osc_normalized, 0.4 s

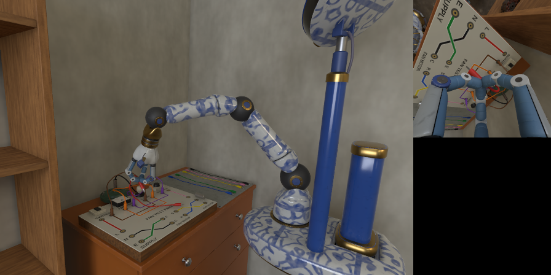R 513 382 1114, 30 5 -95, 95 11 30, 1, tips 0 -9 130, 8 2 133, -8 2 133. Base. Camera -158 940 1439, 55 -81 -18, -82 -57 4

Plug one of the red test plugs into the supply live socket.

[0.025, 0.350, -0.383, 0.027, -0.315, 0.045, 1.00, 0.000, 0.000, 0.000, 0.000, 0.000, 0.000, 0.000, 0.000, 0.000, 0.000, 0.000, 0.000]
